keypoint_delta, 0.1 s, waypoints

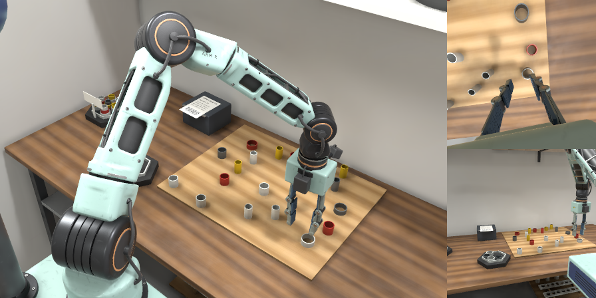R 196 831 823, -1 100 0, 83 1 -56, 46. Base. Camera 907, 1 60 80, 100 -1 0

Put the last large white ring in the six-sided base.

R510515495503500501500499496 B500500500
